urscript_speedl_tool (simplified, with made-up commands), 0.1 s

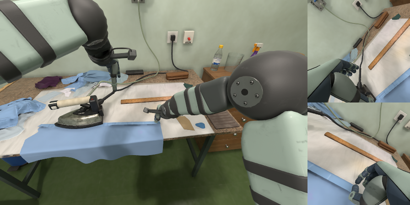R 10 459 444, -33 94 5, 13 0 99, 0, tips 15 29 91, 16 45 91, 5 37 62, -8 34 55. L -135 228 405, 0 100 0, 12 0 -99, 81, tips 13 10 103, 18 -89 104, 3 -89 105, -11 -90 102. Camera 1365, 0 63 78, 100 0 0

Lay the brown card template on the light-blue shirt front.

right: speedl(in_tool([-0.070, 0.014, -0.034, 0.18, -0.12, -0.97]), a=5)
right: rq_move(213)
right: set_thumb([-0.010, -0.028, 0.010])
right: set_index([-0.004, 0.030, -0.004])
right: set_middle([0.000, 0.000, 0.000])
right: set_ring([0.000, 0.000, 0.000])
left: speedl(in_tool([0.000, 0.000, 0.000, 0.00, 0.00, 0.00]), a=5)
left: rq_move(0)
left: set_thumb([0.000, 0.000, 0.000])
left: set_index([0.000, 0.000, 0.000])
left: set_middle([0.000, 0.000, 0.000])
left: set_ring([0.000, 0.000, 0.000])
